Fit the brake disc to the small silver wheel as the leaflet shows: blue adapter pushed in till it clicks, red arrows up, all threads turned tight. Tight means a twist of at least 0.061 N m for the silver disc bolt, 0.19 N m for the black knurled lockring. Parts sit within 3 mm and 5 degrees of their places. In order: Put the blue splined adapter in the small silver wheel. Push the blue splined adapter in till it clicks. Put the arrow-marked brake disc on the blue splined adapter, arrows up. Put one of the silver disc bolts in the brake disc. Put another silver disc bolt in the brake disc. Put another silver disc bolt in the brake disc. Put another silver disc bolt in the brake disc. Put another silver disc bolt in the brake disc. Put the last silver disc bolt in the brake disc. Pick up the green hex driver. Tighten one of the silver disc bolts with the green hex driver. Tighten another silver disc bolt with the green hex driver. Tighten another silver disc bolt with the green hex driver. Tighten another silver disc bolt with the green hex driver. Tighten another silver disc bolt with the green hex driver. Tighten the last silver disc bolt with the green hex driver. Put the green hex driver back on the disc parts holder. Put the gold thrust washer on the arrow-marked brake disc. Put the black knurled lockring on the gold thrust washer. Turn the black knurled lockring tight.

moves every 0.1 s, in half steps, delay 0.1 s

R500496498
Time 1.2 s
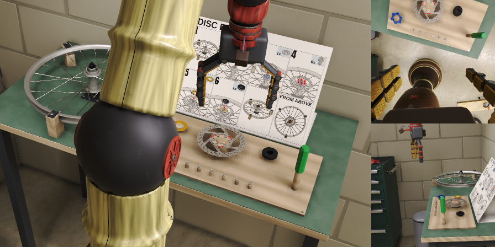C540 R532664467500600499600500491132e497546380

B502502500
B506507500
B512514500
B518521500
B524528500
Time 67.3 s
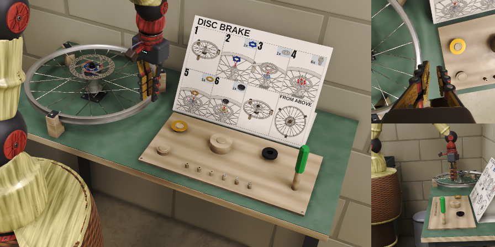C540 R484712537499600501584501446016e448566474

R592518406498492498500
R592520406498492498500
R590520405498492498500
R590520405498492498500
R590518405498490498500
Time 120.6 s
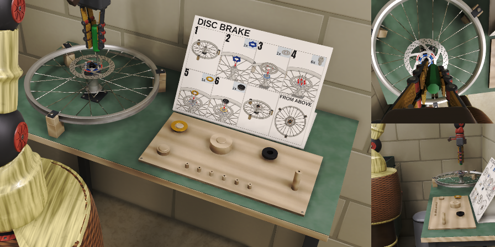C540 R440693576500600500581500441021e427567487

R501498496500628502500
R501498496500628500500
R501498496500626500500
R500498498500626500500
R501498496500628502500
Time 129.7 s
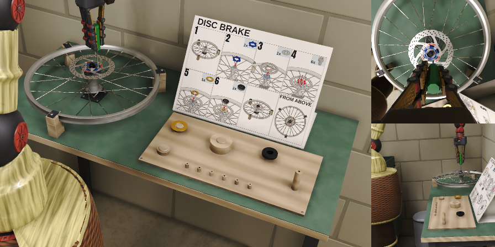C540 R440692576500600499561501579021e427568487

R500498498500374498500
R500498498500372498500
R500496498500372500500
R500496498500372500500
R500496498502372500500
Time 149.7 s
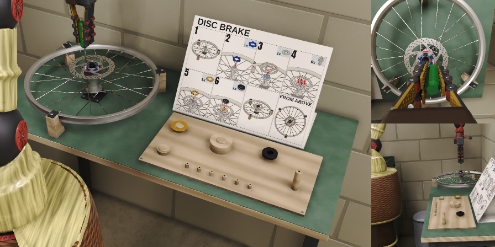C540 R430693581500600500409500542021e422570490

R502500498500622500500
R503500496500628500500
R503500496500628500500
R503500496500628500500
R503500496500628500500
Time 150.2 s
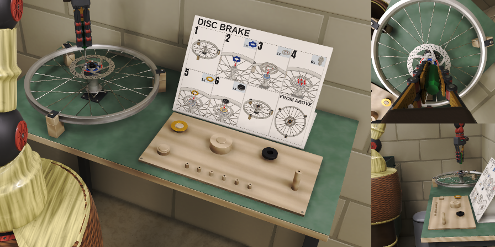C540 R430693581500600500485500599021e423570490

R503500496500628500500
R503500496500628500500
R503500496500628502500
R503500496500628502500
R501500496500628500500
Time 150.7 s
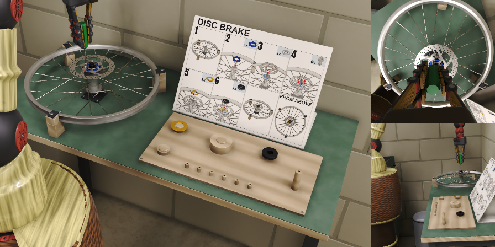C540 R430693581500600500588500547021e423570490

R501500496500628500500
R501500496500628500500
R503500496500628502500
R503500496500628502500
R503500496500628502500
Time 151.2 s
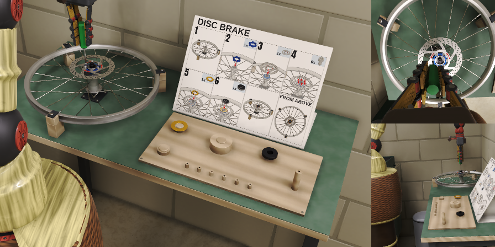C540 R430693581500600500587500451021e422570490

R501500496500628500500
R501500496500628500500
R501500496500628500500
R501500496500628500500
R501500496500628500500
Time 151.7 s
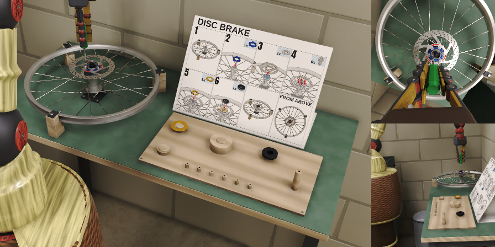C540 R430693581500600500494500400021e423570490

R501500496500628500500
R503500496500620500500
R503500496500578500500
R503500496500532500500
hold
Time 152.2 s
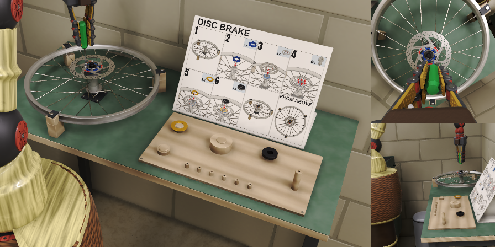C540 R430693581500600500413500451021e423570490

hold
R502494498500500500500
R502488498500492500500
R500486498500450500500
R501490496502404500500
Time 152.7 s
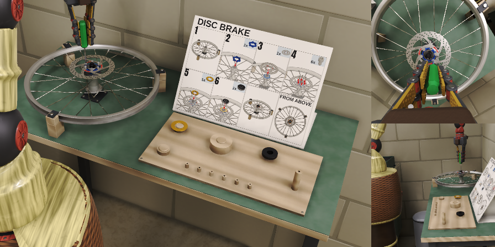C540 R430692581500600499414500449021e423570490

R501494496500378500500
R503496496500374500500
R502496498500372500500
R502498498500372500500
R500496498500372500500
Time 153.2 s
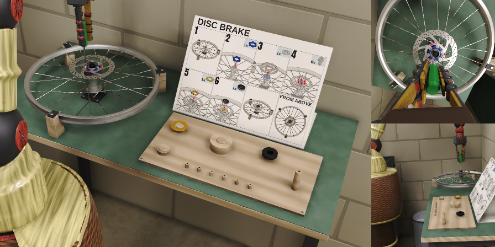C540 R430692581500600500502500400021e422569489

R501496496500374500500
R501496496500374500500
R503498496500372500500
R502498498500372500500
R502498498500372500500
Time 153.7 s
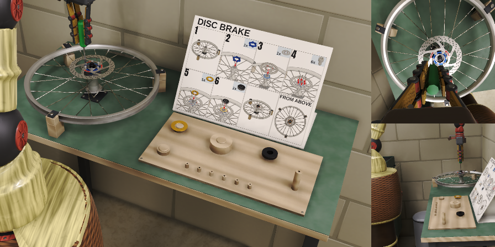C540 R430692581500600500591500459021e422569489

R502496498500372500500
R503496496500372500500
R503496496500374500500
R503496496502374500500
R502496498502372500500
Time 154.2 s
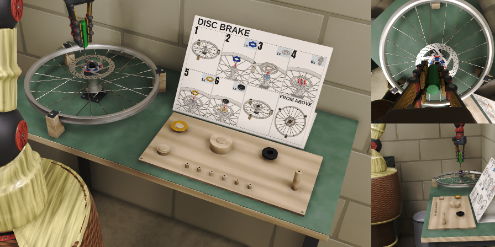C540 R430692581500600500570500572021e422569489

R502496498500372500500
R500498498500372500500
R500498498500372500500
R501498496502372500500
R503496496502374500500
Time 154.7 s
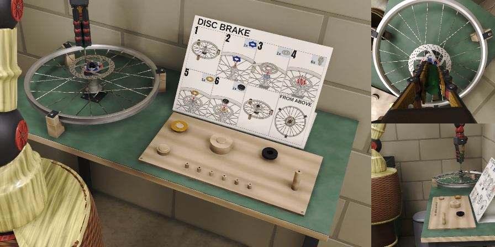C540 R430692581500600500476500597021e423569490

R503496496500374500500
R502496498500380498500
R500500498500422500500
R500502498500468500500
R503502496
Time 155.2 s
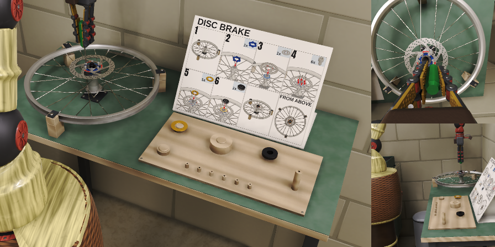C540 R430693581500600500409500542021e422569490

R503502496500508500500
R503500496500550500500
R503500496500596500500
R503500496500622500500
R503500496500626500500
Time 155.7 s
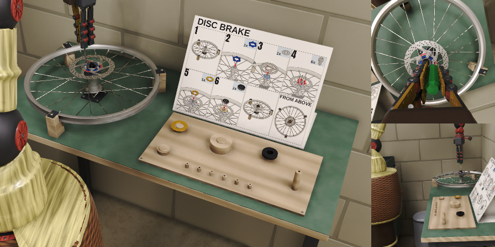C540 R430693581500600500444500583021e423570490

R502500498500628500500
R502500498498628500500
R502500498498628500500
R501500496500628500500
R501500496502628500500
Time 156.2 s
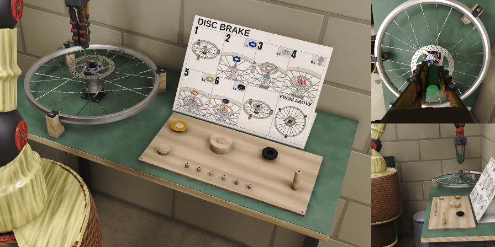C540 R430693581500600500549500587021e422570490

R501500496502628500500
R503500496500628502500
R502500498500628502500
R502500498500628502500
R501500496500628500500
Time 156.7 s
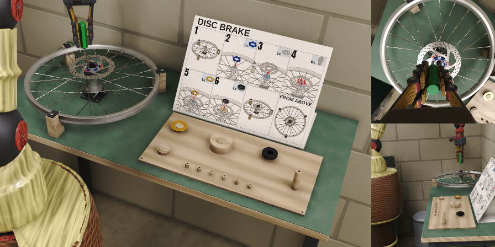C540 R430693581500600500600500505021e423570490

R501500496500628500500
R501500496500628500500
R503500496500628500500
R503500496500628500500
R503500496502628500500
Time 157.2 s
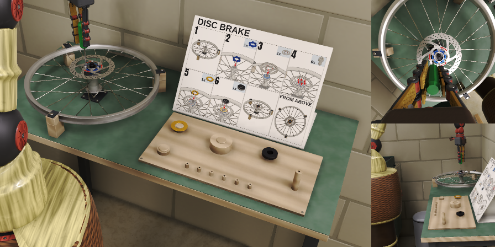C540 R430693581500600499538499407021e423570490

R501500496502628500500
R501500496500628500500
R500500498500628500500
R502500498500628500500
R503500496500620500500
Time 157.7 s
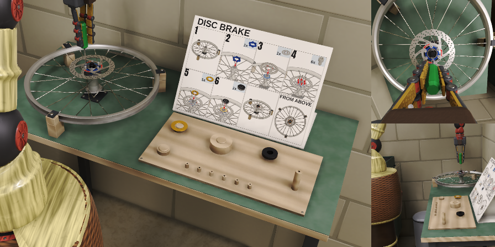C540 R430693581500600500442500419021e422570490

R503500496502578500500
R501500496500534500500
hold
R500500498500500500500
hold
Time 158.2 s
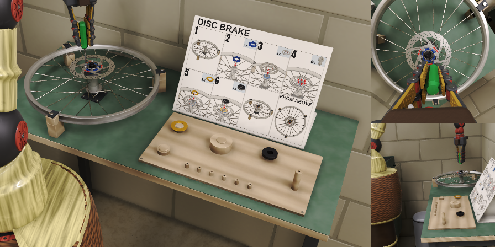C540 R430693581500600500411500454021e422570490

hold
R503494496
R502488498500492500500
R502486498500450500500
R500488498500404500500
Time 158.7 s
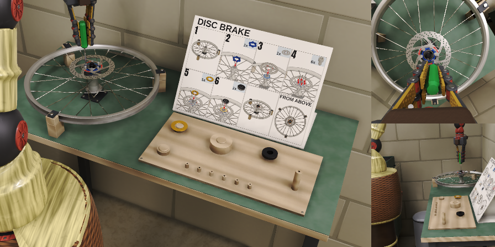C540 R430693581500600500414500450021e423570490

R501494496500378500500
R501496496500374500500
R502498498500372500500
R502498498500372500500
R502498498500372500500
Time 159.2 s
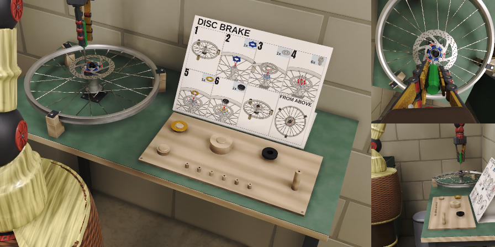C540 R430692581500600500514500401021e422569490

R501496496500374500500
R501496496500374500500
R503496496500372500500
R503498496500372500500
R502498498500372500500
